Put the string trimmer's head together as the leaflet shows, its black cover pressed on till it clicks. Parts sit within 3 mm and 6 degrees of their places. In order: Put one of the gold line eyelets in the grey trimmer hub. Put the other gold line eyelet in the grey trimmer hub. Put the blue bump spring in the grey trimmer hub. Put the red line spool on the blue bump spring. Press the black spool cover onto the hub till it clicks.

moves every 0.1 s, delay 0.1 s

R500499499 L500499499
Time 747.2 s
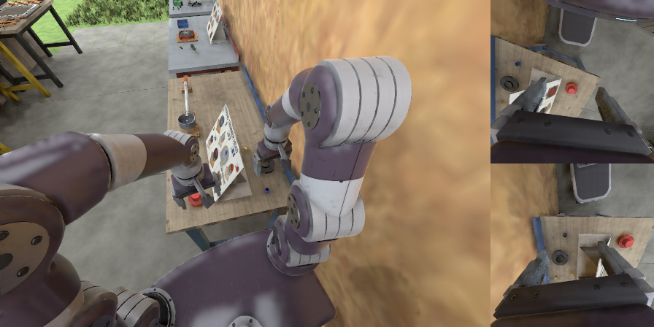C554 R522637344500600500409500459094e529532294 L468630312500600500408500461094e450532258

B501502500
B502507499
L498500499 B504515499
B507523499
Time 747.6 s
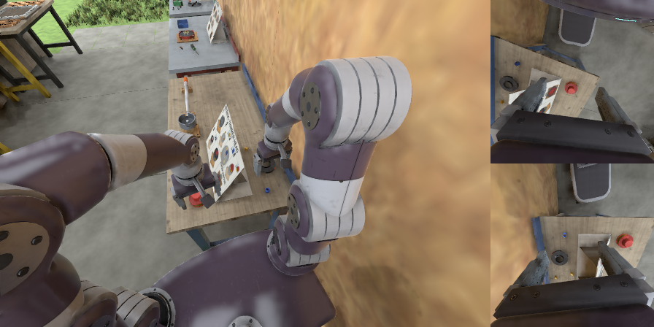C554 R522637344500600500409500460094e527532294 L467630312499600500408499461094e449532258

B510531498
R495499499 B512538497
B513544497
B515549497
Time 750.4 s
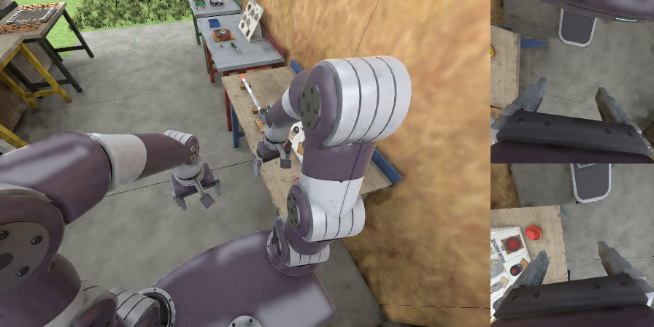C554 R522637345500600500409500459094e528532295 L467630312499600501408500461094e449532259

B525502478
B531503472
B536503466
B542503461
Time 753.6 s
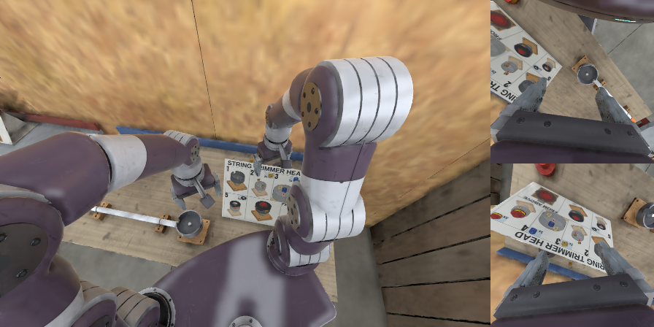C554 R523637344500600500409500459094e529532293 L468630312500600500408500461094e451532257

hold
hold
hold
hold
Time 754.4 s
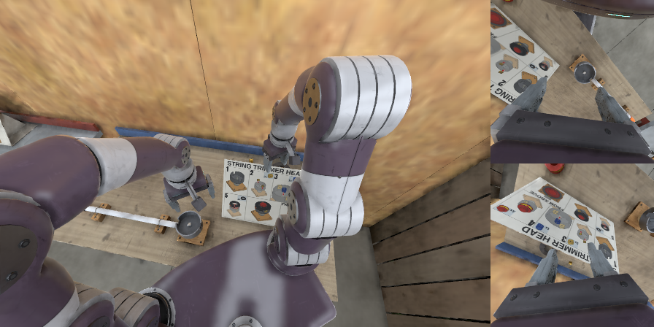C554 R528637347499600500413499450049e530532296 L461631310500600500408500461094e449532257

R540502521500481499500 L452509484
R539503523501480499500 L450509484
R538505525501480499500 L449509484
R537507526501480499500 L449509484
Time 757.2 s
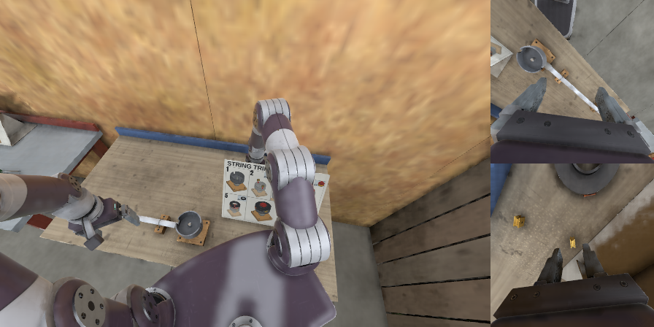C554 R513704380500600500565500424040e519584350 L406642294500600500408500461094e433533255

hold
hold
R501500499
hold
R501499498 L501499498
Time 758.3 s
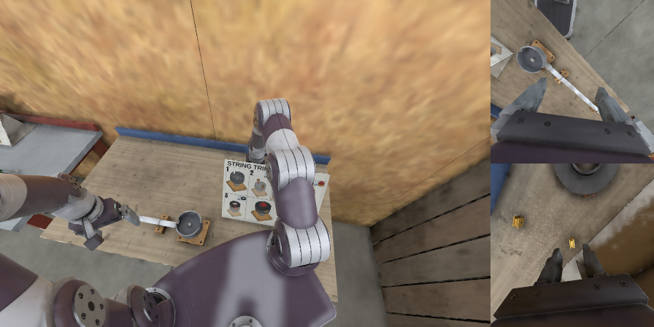C554 R513704380500600500565500424040e519584350 L407642294500600500408500461094e434533255

R500517499500504500500
R500523499500504500500
R500523499500503500500
R500518499
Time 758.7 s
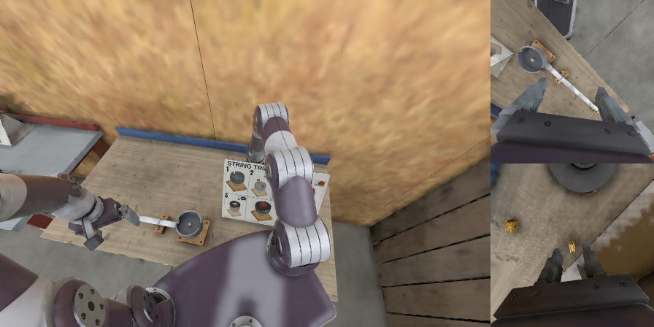C554 R513712380500600500560500420040e519592352 L407642294500600500408500461094e434533255

R500513499
R500506499
hold
hold
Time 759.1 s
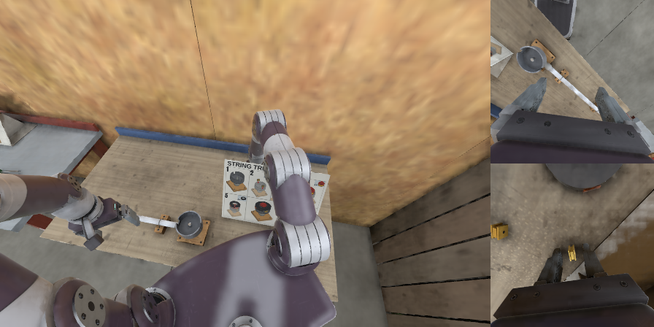C554 R513717380500600499560499420040e519595352 L407642294500600500408500461094e434533255

hold
hold
R500499500
R499498500
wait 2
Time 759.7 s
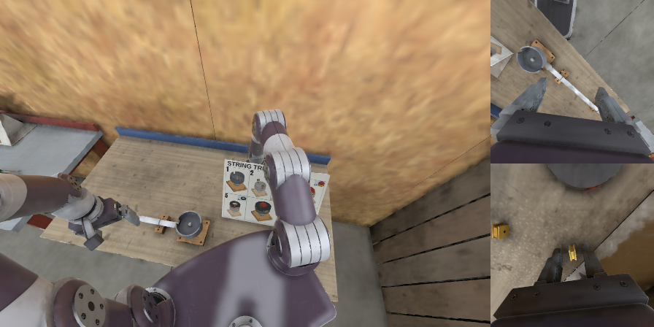C554 R513716380500600500560500420040e518595352 L407642294500600500408500461094e434533255

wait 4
R500499499500500500460
hold
hold
hold
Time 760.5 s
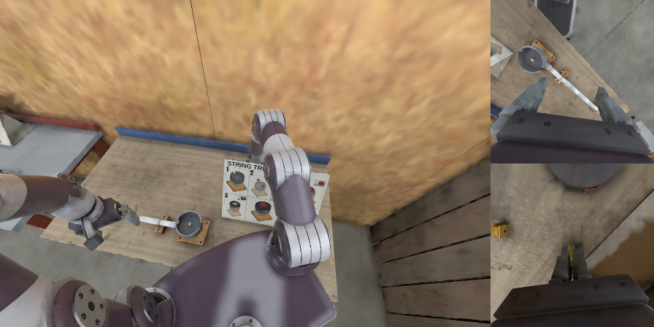C554 R513716380500600500560500420010e518595352 L407642294500600500408500461094e434533255

R501494499
R500483499
R494475501
R483471504
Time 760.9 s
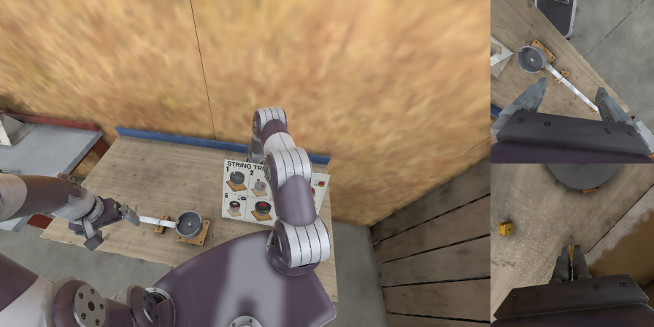C554 R512712380500600500560500420010e518592352 L406642294500600500408500461094e434533255

R472470507500500500500
R461468508
R455468508
R452469507
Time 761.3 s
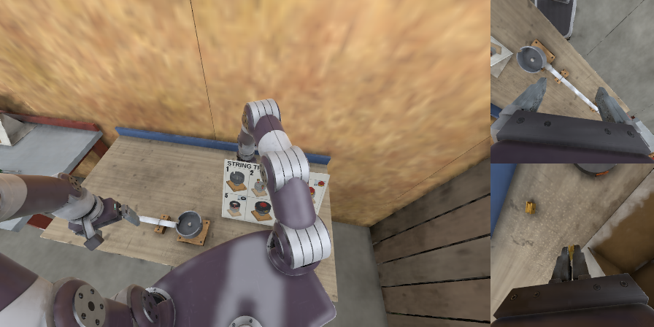C554 R497698384501600500560500420010e509582347 L407642294500600500408500461094e434533255

R452470505
R452470502
R452470499
R452470495
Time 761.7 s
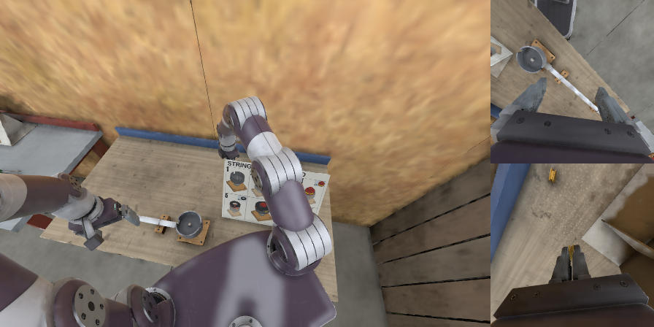C554 R477686385500600500560500420010e499578342 L407642294500600500408500461094e434533255

R458474492500503501500
R466478491500507501500
R474483490500512501500
R479485490500516500500
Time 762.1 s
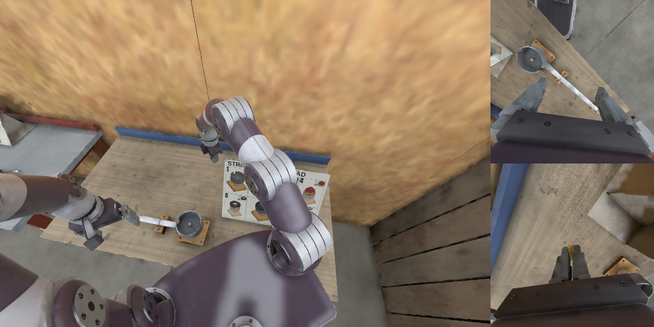C554 R462676382500600501552501415010e493575337 L407642294500600500408500461094e434533255

R481487489500519500500
R482487487499520500500
R483488485499520500500
R484488484500519500500
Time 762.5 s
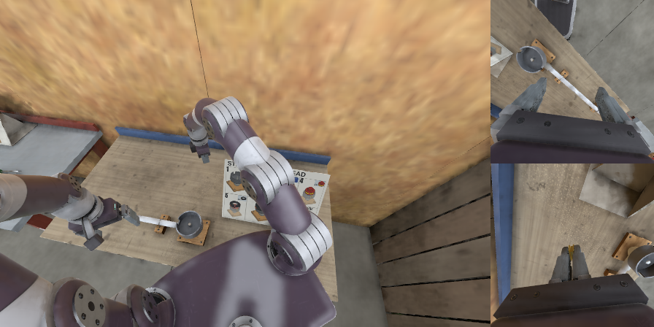C554 R454671377500600500526500403010e489573333 L407642294500600500408500461094e434533255

R486488482500519500500
R488489480500519500500
R489490479500519501500
R491492478500519501500 L501499499
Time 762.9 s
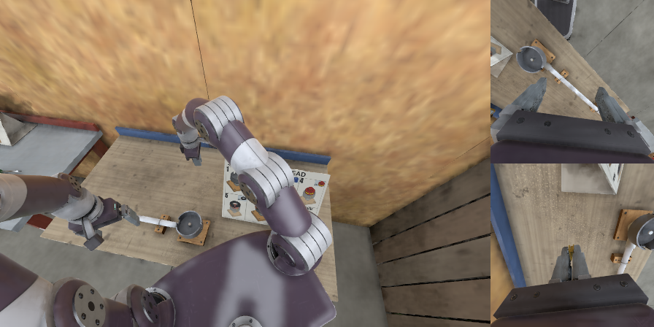C554 R448667369500600501498501400010e486568328 L407642294500600500408500461094e434533255

R492492477499519500500
R494493476499520500500
R496494475500520500500
R498495475500519500500
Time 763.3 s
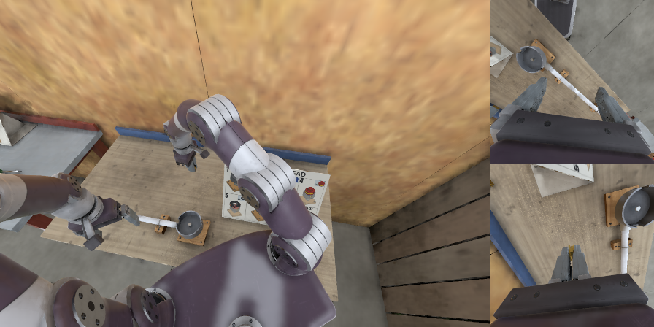C554 R445664360500600501469501405010e485564322 L407642294500600500408500461094e434533255

R500496474499519500500
R501497474499519500500
R502498474499519500500
R503499473500520500500
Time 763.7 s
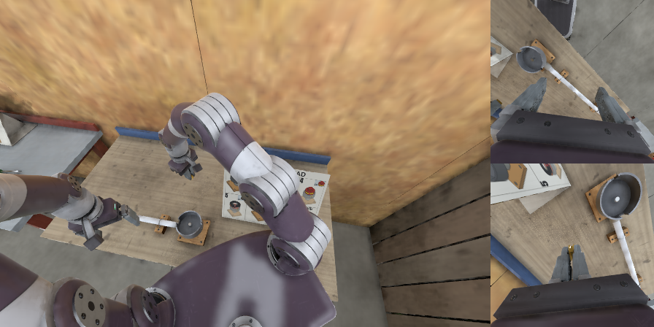C554 R445663349500600500444500417010e485559317 L407642294500600500408500461094e434533255

R504500474500520500500
R505501475500519500500
R506502474499519500500
R507502475499519500500
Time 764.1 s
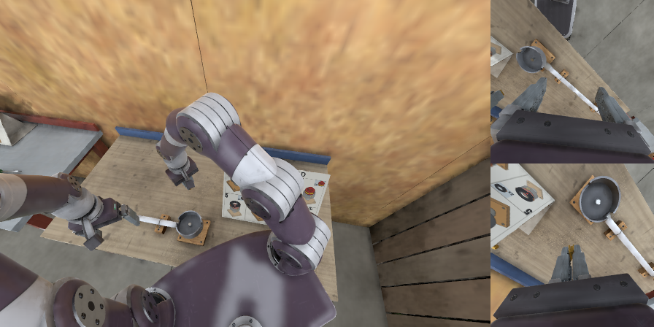C554 R446664339500600501423500436010e485556311 L407642294500600500408500461094e434533256

R508503475499520500500
R508504476500519500500
R508506476500519500500
R509507477500519500500
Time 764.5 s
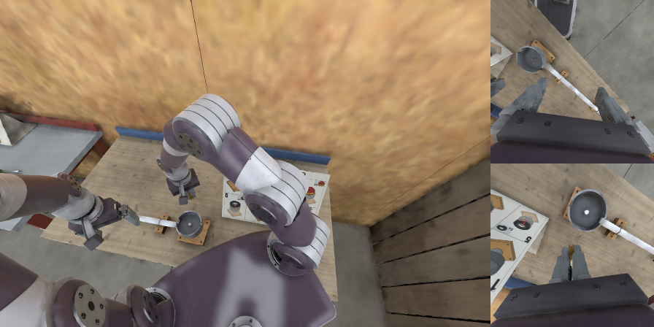C554 R449666329500600501408500460010e485554306 L407642294500600500408500461094e434533256

R509507477498519500500e496496494 Le500501500
R509508477496518500500
R509510478494518501500
R509512480493518501500
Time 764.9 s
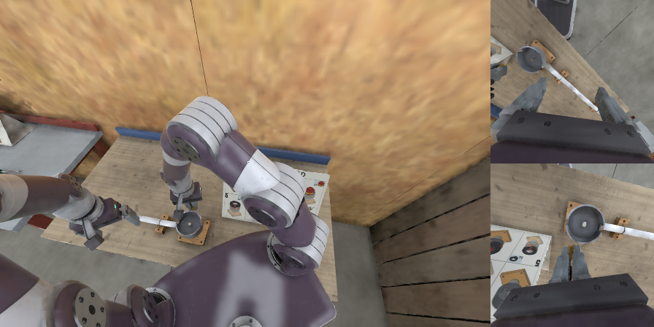C554 R452670320500600497401500484010e484553305 L407642294500600500408500461094e434533256

R508513482492518500500
R507516484492518500500
R505518488493516500500
R504520492494512500500
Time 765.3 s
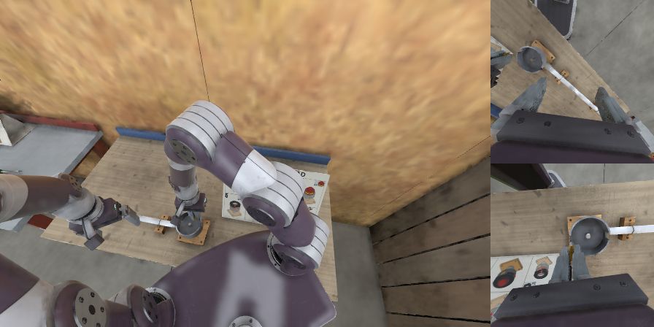C554 R454677313498599486401500513010e482557307 L407642294500600500408500461094e434533256

R502519497497507500500
R501516499
R501510499
hold
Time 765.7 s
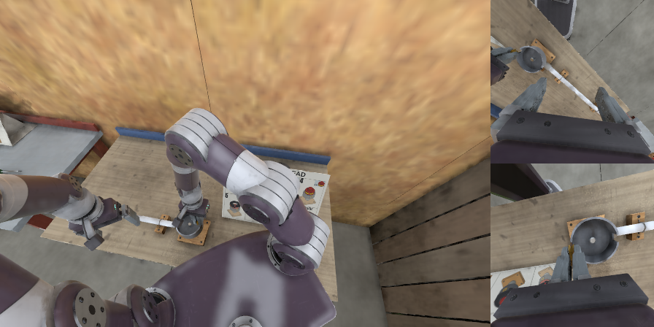C554 R455684312497599483402500519010e479563309 L407642294500600500408500461094e434533255

R502500499
hold
hold
hold
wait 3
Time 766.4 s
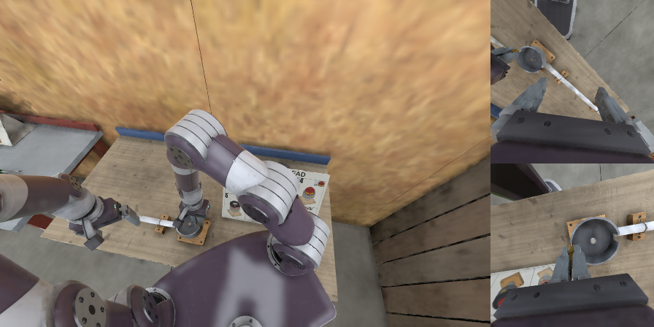C554 R455685312497599483402500519010e479563309 L407642294500600500408500461094e434533256

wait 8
R502501499
R502503498
R501504498
R501504498
R501505498500500501500
